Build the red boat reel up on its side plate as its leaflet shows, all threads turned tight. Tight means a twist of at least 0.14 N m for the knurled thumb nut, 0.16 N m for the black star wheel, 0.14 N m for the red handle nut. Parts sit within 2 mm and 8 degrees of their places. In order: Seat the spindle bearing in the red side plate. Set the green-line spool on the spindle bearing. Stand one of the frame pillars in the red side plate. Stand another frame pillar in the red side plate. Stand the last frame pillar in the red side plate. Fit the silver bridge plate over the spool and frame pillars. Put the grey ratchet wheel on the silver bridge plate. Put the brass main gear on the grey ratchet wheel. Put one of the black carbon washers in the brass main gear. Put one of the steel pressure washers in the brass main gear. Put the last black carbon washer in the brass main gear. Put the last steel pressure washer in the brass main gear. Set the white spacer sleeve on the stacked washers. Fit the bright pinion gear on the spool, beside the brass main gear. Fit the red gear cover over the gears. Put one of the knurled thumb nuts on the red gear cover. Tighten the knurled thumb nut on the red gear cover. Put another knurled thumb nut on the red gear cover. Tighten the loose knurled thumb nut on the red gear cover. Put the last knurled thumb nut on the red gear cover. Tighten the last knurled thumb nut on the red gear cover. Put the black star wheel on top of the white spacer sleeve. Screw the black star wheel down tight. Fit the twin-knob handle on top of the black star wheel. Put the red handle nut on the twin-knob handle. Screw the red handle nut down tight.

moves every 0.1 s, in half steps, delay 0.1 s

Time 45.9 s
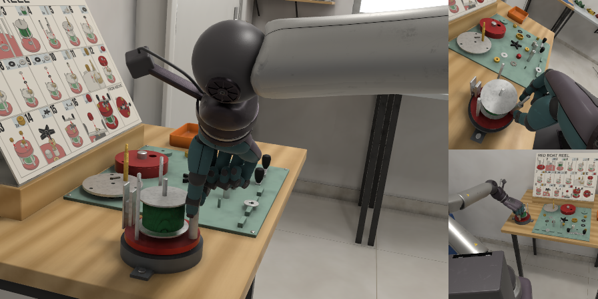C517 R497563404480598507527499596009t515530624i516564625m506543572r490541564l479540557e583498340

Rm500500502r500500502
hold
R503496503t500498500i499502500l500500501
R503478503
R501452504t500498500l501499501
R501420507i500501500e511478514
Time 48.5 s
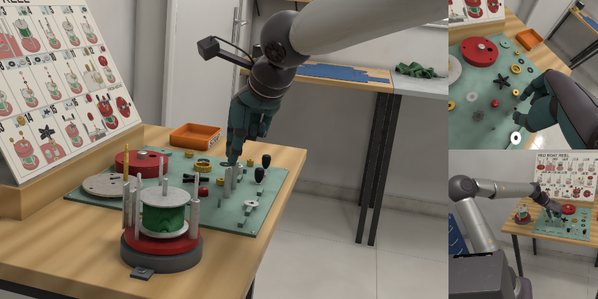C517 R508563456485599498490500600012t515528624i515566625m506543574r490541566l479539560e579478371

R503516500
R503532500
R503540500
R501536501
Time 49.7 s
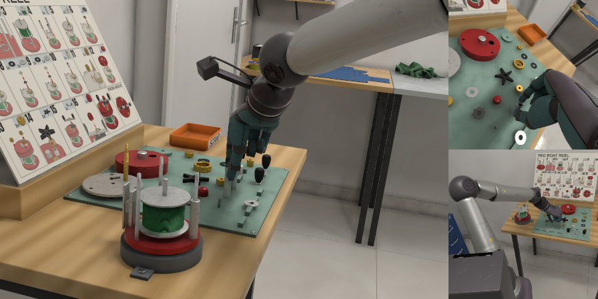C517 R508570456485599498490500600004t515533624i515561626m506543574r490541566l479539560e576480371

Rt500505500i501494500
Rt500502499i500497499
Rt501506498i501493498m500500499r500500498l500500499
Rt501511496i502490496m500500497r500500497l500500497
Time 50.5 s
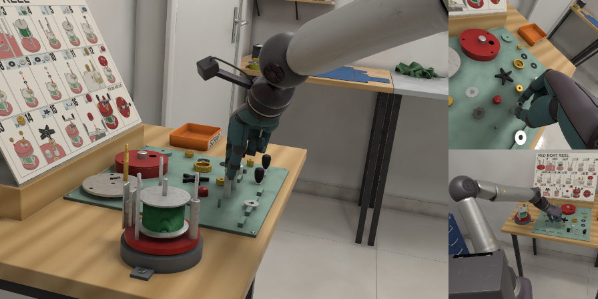C517 R508570456485599498490500600000t515536624i516557626m506543571r490540563l480539557e576480371

Rt502512496m500500497r500500497
Rm500500497r500500497l500500498
hold
Rm500500497r500501497l500500498
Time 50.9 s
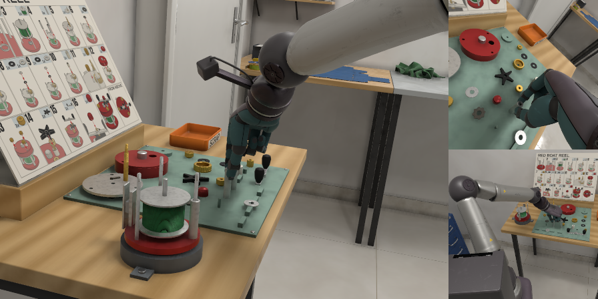C517 R508570456485599498490500600000t515536624i517557626m506544567r490540559l479540554e576480371

hold
hold
R501482501m500501498r499501499l500501499
R500462497500498500500
R492440483501494501500
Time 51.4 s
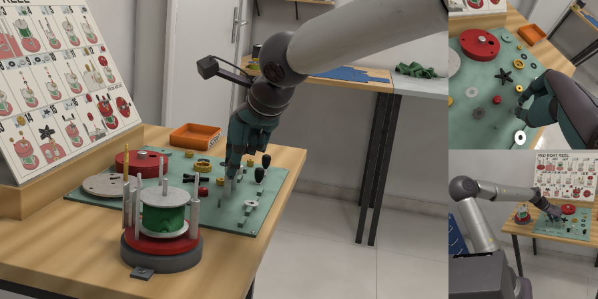C517 R508569456485599498490500600000t515536624i517557626m507544564r490542557l479540552e576480371

R482426465501486501500r500501499l500501499
R468418436500478500500
R458416418500470500500
R451420402500466500500
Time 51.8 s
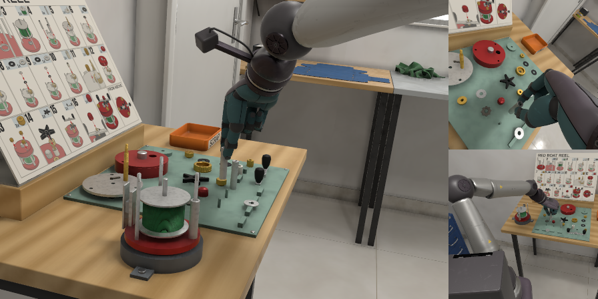C517 R505558450484599498483500599000t515537624i517557626m507545563r490543556l478542551e582477370

R445424394500462500500
R444430389500460500500
R443432385500460500500
R443436385500460500500
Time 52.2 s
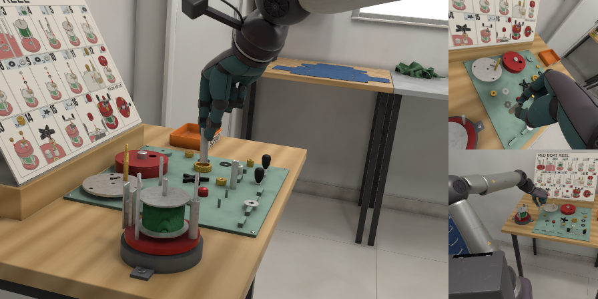C517 R496546434485599495464499593000t515537624i517557626m507545563r490543556l478542551e591473370

R441440384500460500500
R440446382500458500500
R440456382497458500500t503511497
R447474392497462500500
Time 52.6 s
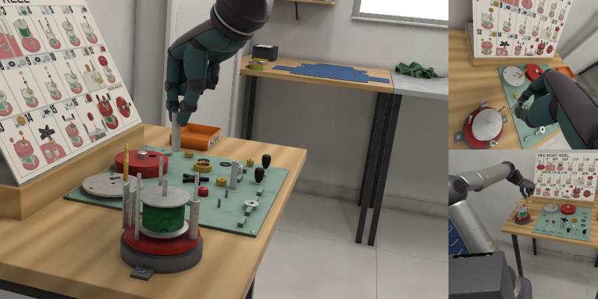C517 R487537416487599492445499583000t515537624i517557626m507545563r490543556l478542551e594472370

R454494408499466501500
R468514433499476501500
R480526460
R492522483500492500500
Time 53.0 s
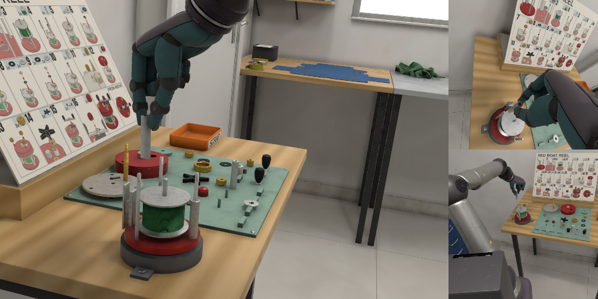C517 R480537402489599490431500573000t516536625i517557626m507545563r490543556l478542551e593473370

hold
hold
R501500501499500501500
R501500501
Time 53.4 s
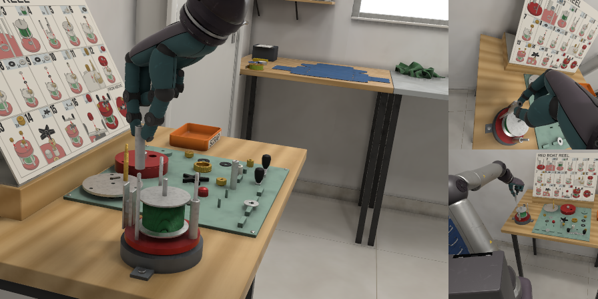C517 R479539400489599490430500571000t516536625i517557626m507545563r490543556l478542551e592473369

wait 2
R501500501
R503502503501500501500
R503506503
R503510503
R503512503
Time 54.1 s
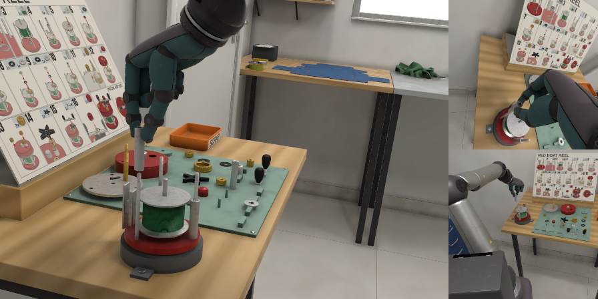C517 R479540400488599490430499571000t516536625i517557626m507545563r490543556l478542551e592473369

R500514503
R501514501
R501514501
hold
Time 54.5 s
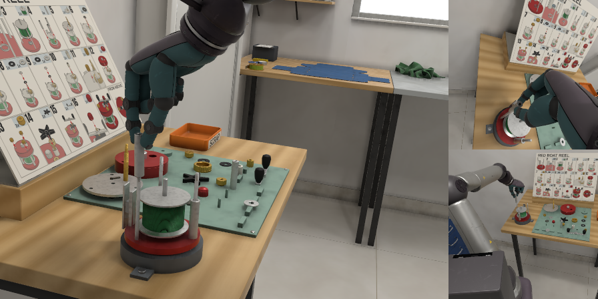C517 R479542400488599490430499571000t516536625i517557626m507545563r490543556l478542551e591473369

hold
hold
hold
R503512503t500512496
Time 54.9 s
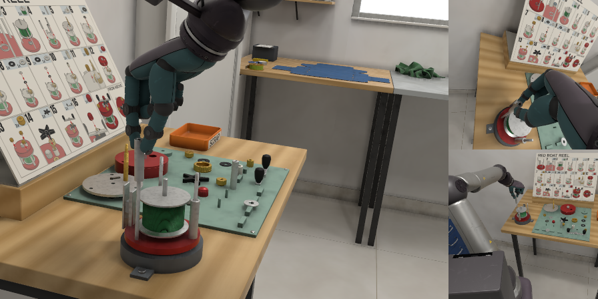C517 R479543400488599490430499571000t516536625i517557626m507545563r490543556l478542551e591474369

R503526503
R503544503
R501554501
R501564501
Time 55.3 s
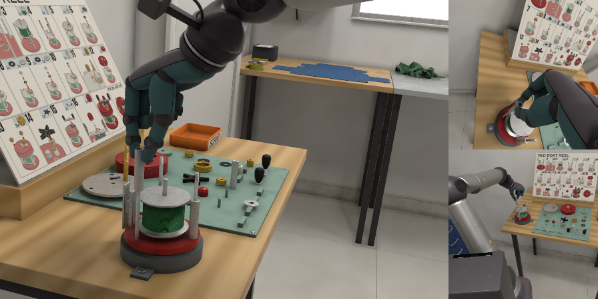C517 R479547400488599490430499571000t515536624i517557626m507545563r490543556l478542551e590474368

R501566501
R501564501
R501558501
R503546503t503511496
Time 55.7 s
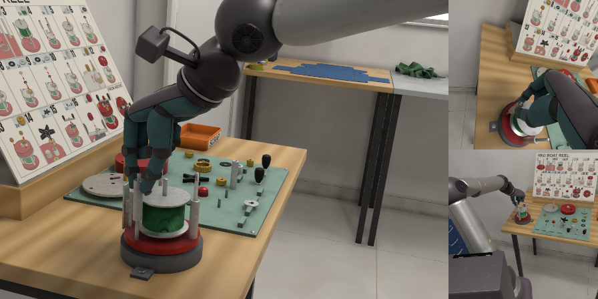C517 R479557400488599490430499571000t515536624i517557626m507545563r490543556l478542551e587476366

R503534503t503509498i501491497
R501520501t500503499i500497499
R501510501t499499500i500501500
Rt499497500i500503500
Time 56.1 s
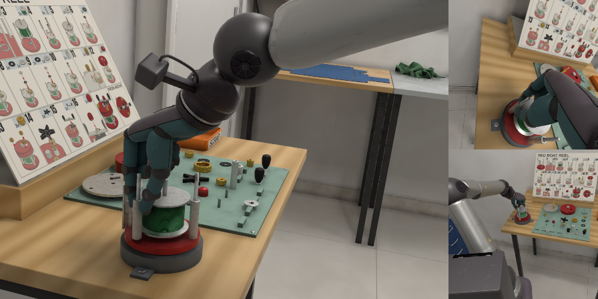C517 R479563400488599490430499571001t515535625i516558626m507545563r490543556l478542551e585478365

Rt500495500i500505500
Rt500494499i499506499m500500502r500500503l500499504
Rt500496500m500499507r500499504l500499503
Rt500499500i499502500m500499505r500498507l501498506
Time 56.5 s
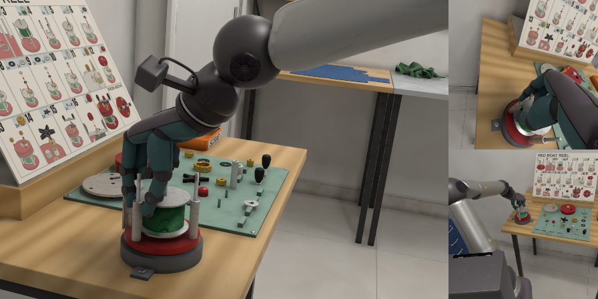C517 R479563400488599490430499571009t515530624i516563625m507545564r490542557l478541552e585478365

Rr500499504l500499503
Rm500499504r500501504
Rr500500502l500500502
Rr500500502
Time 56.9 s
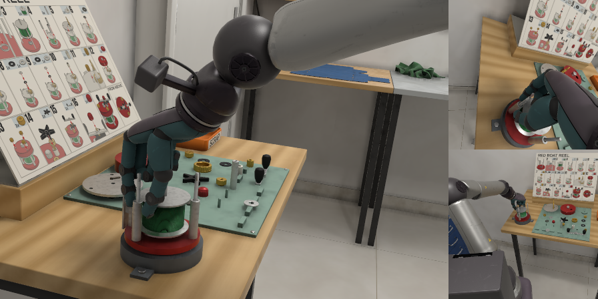C517 R479563400488599490430499571009t515530624i515565626m507543570r490542563l478540556e585478365

Rm500500502
Rr500499501l501500502
Rm500501502r500499501
R501494501t500497500i499502500
R503474503r500500501
R504450507i500502500
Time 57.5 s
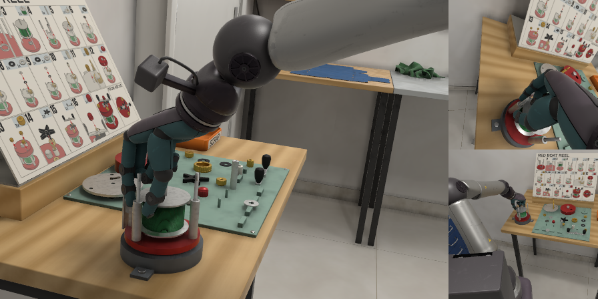C517 R479563400488599490430499571011t515529625i515565626m507543574r490540566l479539559e585478365

R514424526
R525412551499500501500
R539422585499498501500
R552444612496498501500
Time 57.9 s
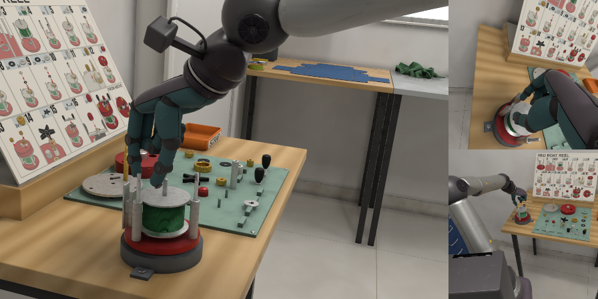C517 R481552404488599490430499571013t515527625i515566626m507544574r490540566l479539560e589475368

R562472630
R566494637496498501500
R567510639499496501500
R567522639499496501500
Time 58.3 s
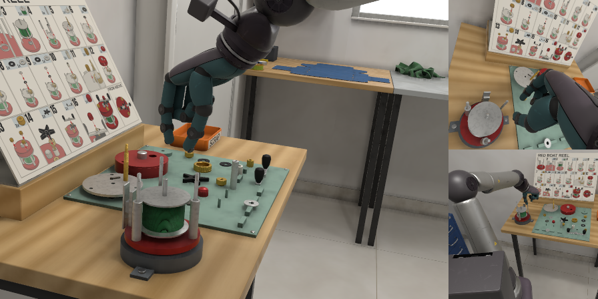C517 R490548423487598487429500570013t515527625i515567626m507544574r490540566l479539560e595469380

R567528639499496501500
R567532639497498503500
R569536637497498503500
R567540633497498503500
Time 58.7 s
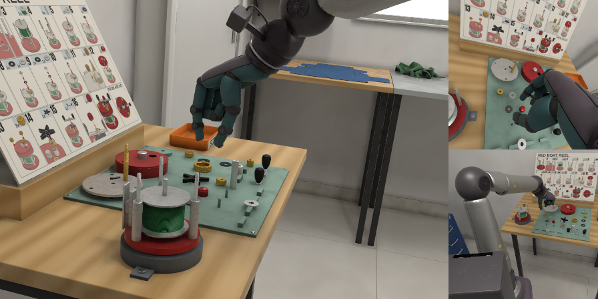C517 R500552444487598486427500569013t515527625i515567626m507544574r490540566l479539560e597466391

R560542620
R552544606499498501500e477508551
R539542579
R528536554
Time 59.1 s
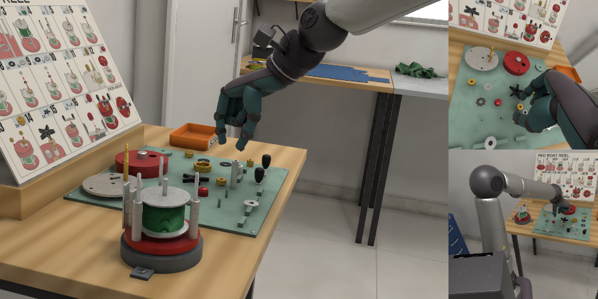C517 R508559462486598484427500568013t515527625i515567626m507544574r490540566l479539560e596466400

R515526530
hold
hold
hold
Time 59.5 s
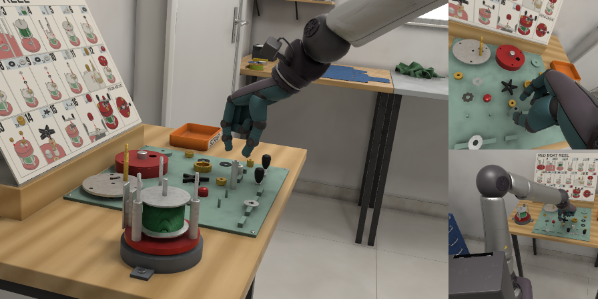C517 R511563467486598484426500568013t515527625i515567626m507544574r490540566l479539560e593467404

hold
hold
R503498500
hold
R503498497
R503498497
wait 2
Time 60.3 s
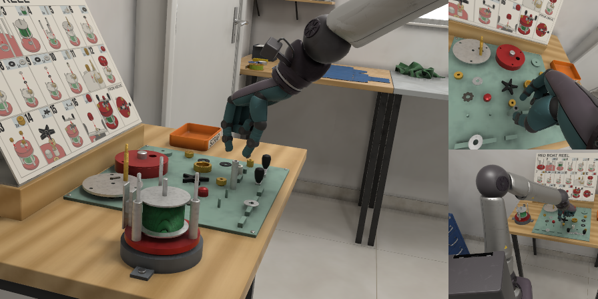C517 R511563467486598484427500568013t515527625i515567626m507544574r490540566l479539560e593467404

R501516499
R501532499500498500500
R501540499
R501536501
R503524500
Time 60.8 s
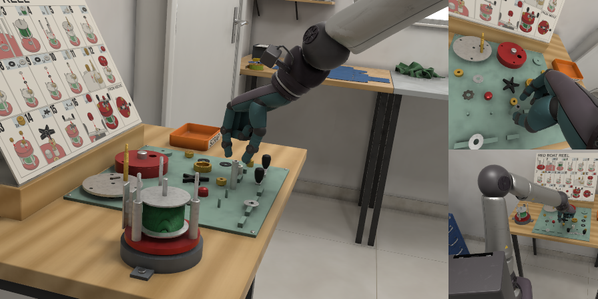C517 R511566467486598484426500567013t515527625i515567626m507544574r490540566l479539560e592468406

hold
hold
Rt500506500i500494500
hold
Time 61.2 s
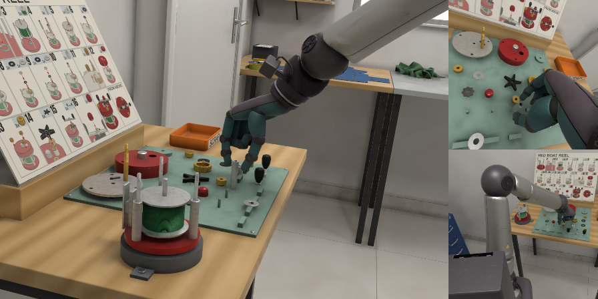C517 R511570467486598484426500567013t515527625i515567626m507544574r490540566l479539560e591468407

Rt500506500i500493500
Rt501505500i501493500
Rt500505500i501494500
Rt500505500i501493500
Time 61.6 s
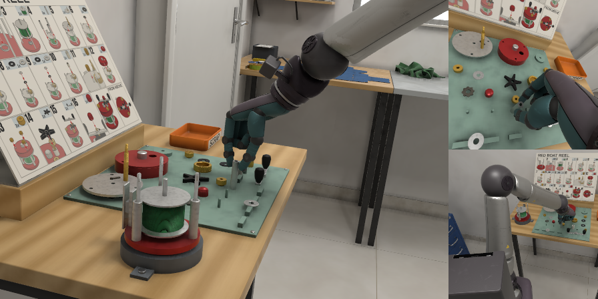C517 R511570467486598484426500567003t515534625i516559626m507544574r490540566l479539560e591468407

Rt500503499i500495498
Rt501507497i502491496m500500498r500500498l500500498
Rt501511495i502487494m500500497r500500497
Rt502513496m500500497l501500497
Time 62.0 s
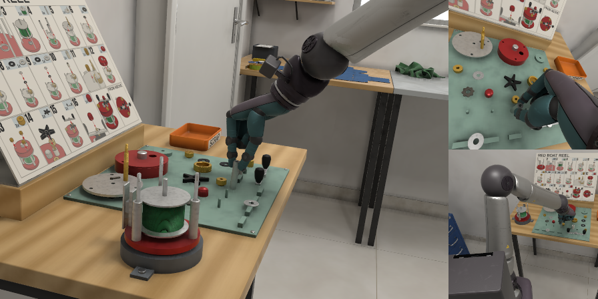C517 R511569467486598484426500567001t515534625i516556627m507544574r490540566l479539559e591468407

Rm500500497r500500497
Ri502489496m500500497r500500497l501500498
Rm500500497l500500498
Rm500500497r500500497l500500498
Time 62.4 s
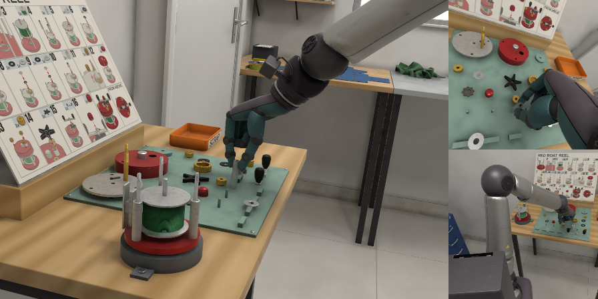C517 R511570467486598484426500567000t515535624i516556625m507544570r490540562l479539556e591468407

hold
Rm500500497r500501497l500501498
hold
Rm500500497r500501498l500501498
hold
R500496500m500501498r499501498l500501498
R500482500
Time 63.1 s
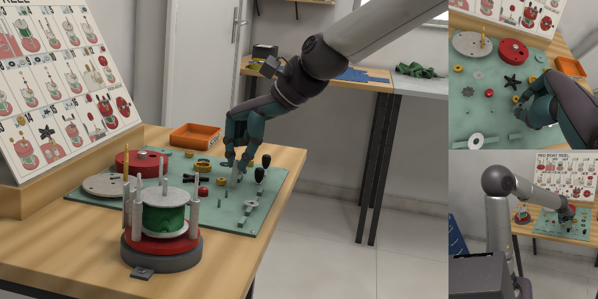C517 R511570467486598484426500567000t515535624i516556626m507544564r490541557l479541552e591468407

R500464497501498501500
R493442484501490501500
R485428467500482500500
R472426446500470500500
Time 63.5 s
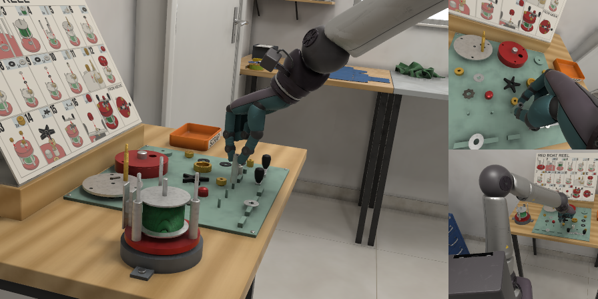C517 R511566467486598485425500566000t515535624i516556626m507545563r490542556l478542551e592468406

R464430432500460500500
R456438422500454500500
R454444416500452500500
R454450414500450500500
